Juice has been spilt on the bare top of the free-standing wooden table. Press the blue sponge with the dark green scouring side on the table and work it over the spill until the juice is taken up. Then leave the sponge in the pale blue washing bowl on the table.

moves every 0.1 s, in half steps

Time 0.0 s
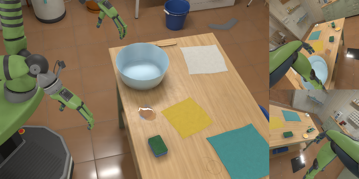C550 R449727405500600500585500447118t515472641i523610644m506610644e332672403 L475723526500600500415500553118t515527641i523390644m506390644e361671555

R496498500 L496498500m500501500
L500502492500498500500t500495502i500506500m500506500
L508512478500494500500t500489502i500512500m500512500
L521526454500488500500t500489501i500512500m500512500
L533542433500482500500t500495500i500505500m500505500
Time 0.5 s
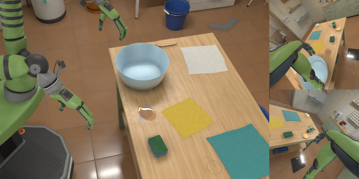C550 R449727405500600500585500447118t515472641i523610644m506610644e332672403 L477725523500600500414500550101t515517643i523401644m506401644e363671554

R496498498 L544554415500476500500t500497502i500504500m500504500
L550562405500474498500t500496502i500501500m500501500
L552564401500472498500t500488503i500506500m500503500
L552566399500472498500t500500501i500501500m500501500
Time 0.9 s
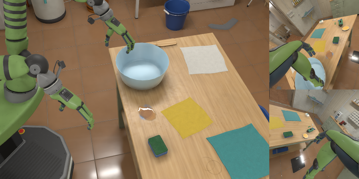C550 R449727405500600500585500447118t515472641i523610644m506610644e332672403 L485736508499600500407499537092t515511645i523405644m506404644e373670549

L552564399500472498500t500503500
L552566397500472498500
L554564399500472498500
L554566397500470498500
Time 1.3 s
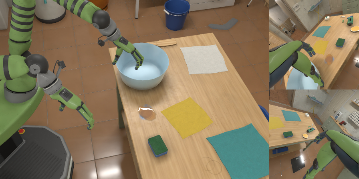C550 R449727405500600500585500447118t515472641i523610644m506610644e331672403 L495748491499600500402499521095t515514645i523405644m506405644e388672543

L554564399500470498500
L554566397500470498500
L554564399498472498500
L552566399498472498500
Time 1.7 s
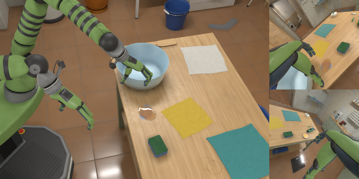C550 R449727405500600500585500447118t515472641i523610644m506610644e331672403 L505759474499600500400499503094t515514645i523405644m506405644e406677532

L552564399500472498500
L552566399500472498500
L554566397500472498500
L554566399500470498500
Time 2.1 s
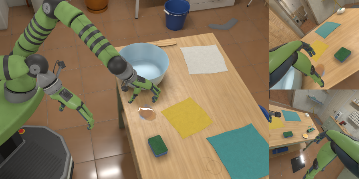C550 R449727405500600500585500447118t515472641i523610644m506610644e331672403 L515771456499600500401499486094t515514645i523405644m506405644e421685516

L554566399500470498500
L552566401500472498500
L550572405500474498500
L546576411500478498500
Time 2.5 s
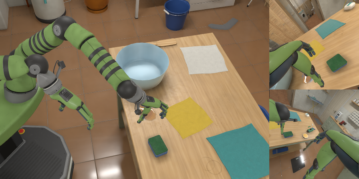C550 R449727405500600500585500447118t515472641i523610644m506610644e331672403 L524783439499600500405499470094t515514645i523405644m506405644e432699496

L542584423500482498500
L535588435500488498500
L525582452
L517568466
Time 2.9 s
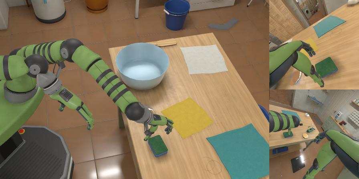C550 R449727405500600500585500447118t515472641i523610644m506610644e331672403 L531798427499600500408499461094t515514645i523405644m506405644e438716481

L508544482500498498500
hold
hold
L498498500
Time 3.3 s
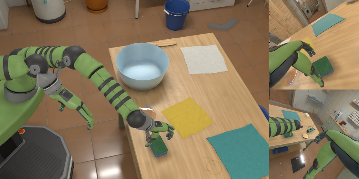C550 R449727405500600500585500447118t515472641i523610644m506610644e331672403 L532804425500600500408500461094t515514645i523405644m506405644e440720478

hold
hold
hold
hold
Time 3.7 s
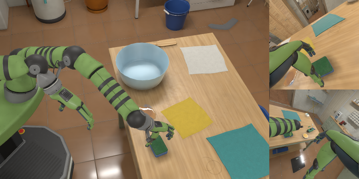C550 R449727405500600500585500447118t515472641i523610644m506610644e331672403 L532804424500600500408500461094t515514645i523405644m506405644e440720478

L496494500
hold
hold
hold
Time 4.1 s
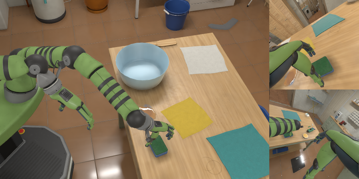C550 R449727405500600500585500447118t515472641i523610644m506610644e331672403 L532803424500600500408500461094t515514645i523405644m506405644e439720478

L498500502
L498508502
L498520502
L498532500
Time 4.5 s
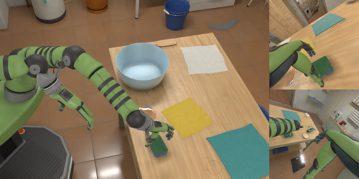C550 R449727405500600500585500447118t515472641i523610644m506610644e331672403 L532805425500600500408500461094t515514645i523405644m506405644e440721478

L498540498e512526498
L498540498
L498534500
L500520502
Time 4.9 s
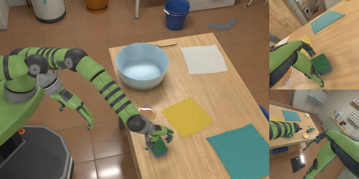C550 R449727405500600500585500447118t515472641i523610644m506610644e331672403 L532812424500600500408500461094t515514645i523405644m506405644e441724478

L498510500
L498502500
L498498500500502500500
hold
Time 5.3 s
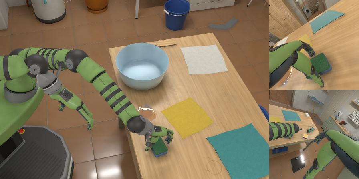C550 R449727405500600500585500447118t515472641i523610644m506610644e331672403 L533813424500600500408500461094t515514645i523405644m506405644e441725478

hold
Lt500499499i500503500m500503500
Lt500491499i500508500m500508500
Lt500487500i500512500m500512500
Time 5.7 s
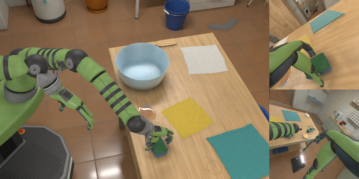C550 R449727405500600500585500447118t515472641i523610644m506610644e331672403 L533813424500600500408500461089t515512644i523409644m506408644e441725478

Li500512500m500512500
Lt500493501i500512500m500512500
Lt500491501i500505500m500505500
Lt500496500i500505500m500504500
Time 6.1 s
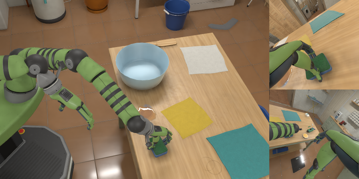C550 R449727405500600500585500447118t515472641i523610644m506610644e331672403 L533813424500600500408500461063t515500645i523422644m506422644e441725478

Lt500496501
Lt500495501i500504499
Lt500480503i499512497m500507498
Lt501467503i498520495m500511497
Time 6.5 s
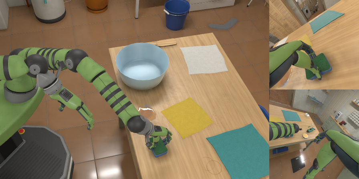C550 R449727405500600500585500447118t515472641i523610644m506610644e331672403 L533813424500600500408500461058t515497646i523424644m506423644e441725478

Lt501468501i498519495m500511497
L498496502t501479500i499512497m500509498
L498484506t501490500i500506500m500507500
L496468516t501496500
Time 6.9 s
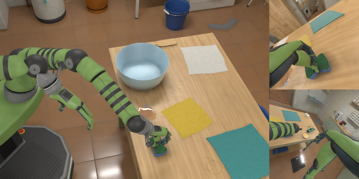C550 R449727405500600500585500447118t515472641i523610644m506610644e331672403 L532812424500600500408500462030t515479648i522436642m506432642e441724478

L491448536t500498500i500504501
L487438560t500499500i500503500m500504500
L482452590500502500500t500498500i500502500m500503500
L478476612500504500500t500498500
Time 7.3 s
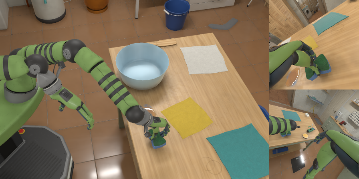C550 R449727405500600500585500447118t515472641i523610644m506610644e331672403 L531804433500600500408500462037t514486647i523435644m506433644e439714485

L476498626500504500500t501497500i500501499m500502499
L474506628500506502500t501497500
L474508624
L476508616500504502500t500497500i500502500
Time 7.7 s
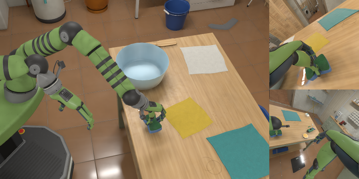C550 R449727405500600500585500447118t515472641i523610644m506610644e331672403 L527804455500600500406500465040t515487646i523433644m506432644e436703500

L480506594500504500500
L485504570t500498500
L489500538
hold
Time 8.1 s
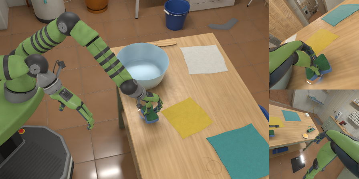C550 R449727405500600500585500447118t515472641i523610644m506610644e331672403 L525806468500600500406500466041t515488646i523432644m506432644e433698507

hold
hold
hold
L506514502e514516502
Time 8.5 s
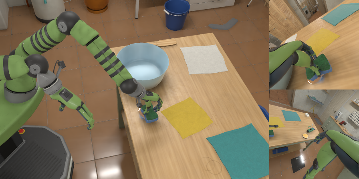C550 R449727405500600500585500447118t515472641i523610644m506610644e331672403 L524806469500600500406500466041t515488646i523432644m506432644e433698508

L514530506
L524544520
L527544533
L517530550
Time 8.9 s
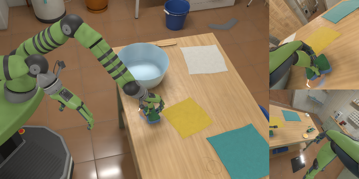C550 R449727405500600500585500447118t515472641i523610644m506610644e331672403 L528812471500600500406500466041t515488646i523432644m506432644e437702508

L501514562
L475506568m500502500
L455504559
L437502535
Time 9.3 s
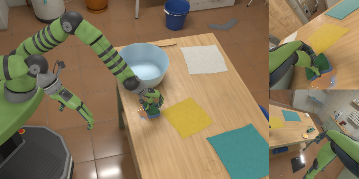C550 R449727405500600500585500447118t515472641i523610644m506610644e331672403 L526814481500600499406500466042t516489646i523432644m507432644e435699512

L430502511
L436502477
L451502453
L479502434
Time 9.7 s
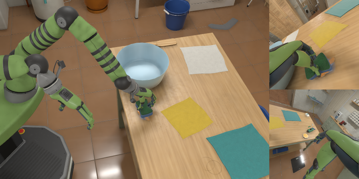C550 R449727405500600500585500447118t515472641i523610644m506610644e331672403 L517814480501600500406500466042t515489646i523432644m507431644e431695512

L505502430
L533502439
L551500457
R498498500 L560500485
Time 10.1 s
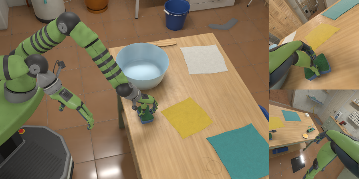C550 R449727405500600500585500447118t515472641i523610644m506610644e331672403 L521814470500600500406500466042t514489646i523432644m506431644e434699506

L560500513
L543500543
L521500562e507504534
L491500570
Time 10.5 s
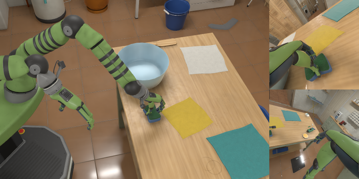C550 R449727405500600500585500447118t515472641i523610644m506610644e331672403 L529814475500600500406500466042t515490646i523432644m506432644e437702508

L465502563
R496498500 L443500545
L430502521
L432502489
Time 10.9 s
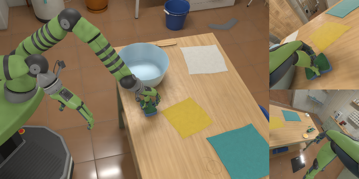C550 R449727405500600500585500447118t515472641i523610644m506610644e331672403 L524814483500600500406500466043t516489646i523432644m507431644e433697513

L443502461
L469502439
L495500430
L525500432
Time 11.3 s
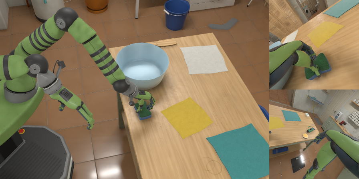C550 R449727405500600500585500447118t515472641i523610644m506610644e331672403 L516814476500600500406500466042t515489646i523432644m506431644e431695510

L545502449
R498498500 L560502475
L562500503
L549500535
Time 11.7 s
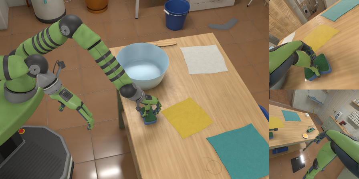C550 R449727405500600500585500447118t515472641i523610644m506610644e331672403 L525814470500600500406500466042t514490646i523433644m506432644e436701506

L531500557
L501502568
L475500568e487478538
L451498555
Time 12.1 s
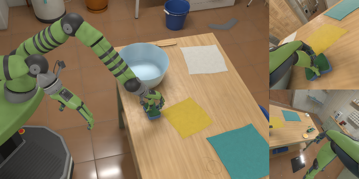C550 R449727405500600500585500447118t515472641i523610644m506610644e331672403 L528814479500600500406500467043t516490646i523432644m507432644e436701511

R496500500 L437490539
L440460523
L452424515
L470390515
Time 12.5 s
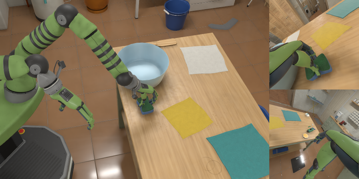C550 R449727405500600500585500447118t515472641i523610644m506610644e331672403 L519809485500600500406500466042t515489646i523432644m507431645e429693516

L480374516
L488370516
L492374514
R498498500 L494396512
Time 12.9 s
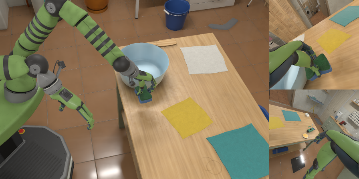C550 R449727405500600500585500447118t515472641i523610644m506610644e331672403 L516787488500600500406500466042t515489646i523432644m507431645e419684523

L496422510
L496456506
hold
hold
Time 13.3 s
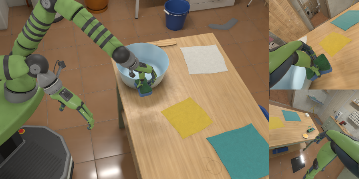C550 R449727405500600500585500447118t515472641i523610644m506610644e331672403 L516778489500600500406500466042t515489646i523432644m507431645e415682526

hold
L496496516
L493494536
L491490568
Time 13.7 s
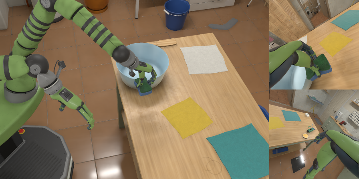C550 R449727405500600500585500447118t515472641i523610644m506610644e331672403 L516777491500600500406500466042t515489646i523432644m507431645e415681527

L490488592
L490488610
L488486622
L488486626
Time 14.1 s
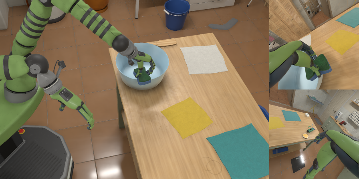C550 R449727405500600500585500447118t515472641i523610644m506610644e331672403 L515776509500600500406500466042t515489646i523432644m507431645e409679534

L486486628
R496498498 L488490628
L488500626
L488526614
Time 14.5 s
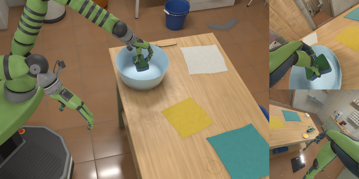C550 R449727405500600500585500447118t515472641i523610644m506610644e331672403 L513775531500600500406500466042t515489646i523432644m507431645e403677541

L488556598
L491588568
L495608538
L496616516e558532489
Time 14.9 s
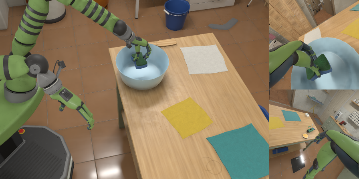C550 R449727405500600500585500447118t515472641i523610644m506610644e331672403 L512788544500600500406500466042t515489646i523432644m506431645e407680543

L496610504e560534483
L496592500
L496572498
L496554498
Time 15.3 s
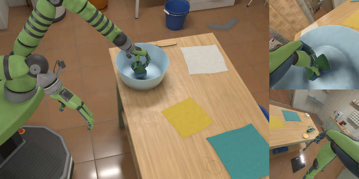C550 R449727405500600500585500447118t515472641i523610644m506610644e331672403 L512805545500600500406500466042t515489646i523432644m506431645e416685540

L496542500
L498526500
L498512500
hold
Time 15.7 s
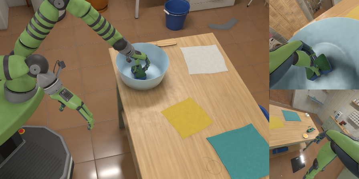C550 R449727405500600500585500447118t515472641i523610644m506610644e331672403 L512811545500600500406500466042t515489646i523432644m506431645e420687538

hold
hold
Lt500497500i500502499
Lt500503500i500496500m500496500
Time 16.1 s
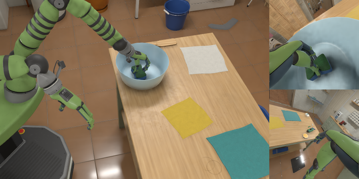C550 R449727405500600500585500447118t515472641i523610644m506610644e331672403 L512811545500600500406500466042t515489646i523432644m506431645e420687537

Lt500514498i500484500m500484500
Lt500520497i500478500m500480500
Lt500518497i500481499m499481498
hold
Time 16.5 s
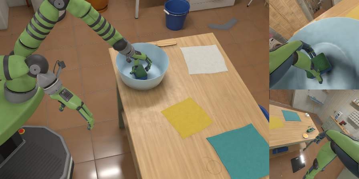C550 R449727405500600500585500447118t515472641i523610644m506610644e331672403 L512811545500600500406500466084t515508644i523409644m506410644e420687537

Lt500504499i500497499m500496499
hold
L498494500t500499500
L498478500
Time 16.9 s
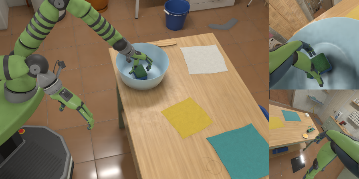C550 R449727405500600500585500447118t515472641i523610644m506610644e331672403 L512811545500600500406500466091t515512643i523407643m506406643e420687538

L498456500
L496422500
L496396500
L492374502
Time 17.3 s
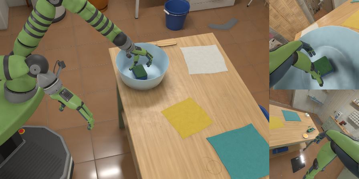C550 R449727405500600500585500447118t515472641i523610644m506610644e331672403 L512800545500600500406500466090t515512643i523407643m506406643e413683541

L486366506
L476366514
L470374517
L470398519
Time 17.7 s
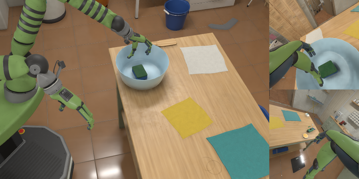C550 R449727405500600500585500447118t515472641i523610644m506610644e331672403 L509778547500600500406500466090t515512643i523407643m506406643e400677545

L474426517
L484458512
L490480506
hold
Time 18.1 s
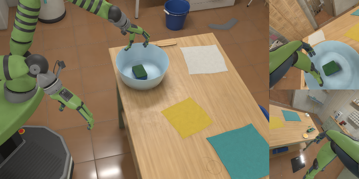C550 R449727405500600500585500447118t515472641i523610644m506610644e331672403 L506769549500600500406500466090t515512643i523407643m506406643e393675547

hold
hold
hold
hold
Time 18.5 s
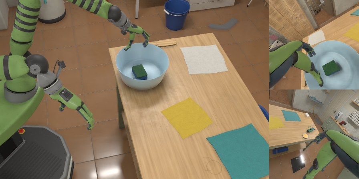C550 R449727405500600500585500447118t515472641i523610644m506610644e331672403 L506769549500600500406500466090t515512643i523407643m506406643e393675547

hold
hold
hold
hold
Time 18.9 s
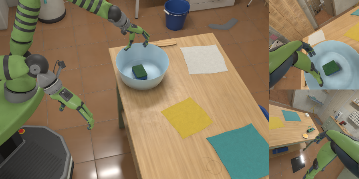C550 R449727405500600500585500447118t515472641i523610644m506610644e331672403 L506769549500600500406500466090t515512643i523407643m506406643e393675547

hold
hold
hold
hold
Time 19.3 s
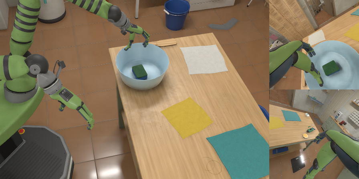C550 R449727405500600500585500447118t515472641i523610644m506610644e331672403 L506769549500600500406500466090t515512643i523407643m506406643e393675547

hold
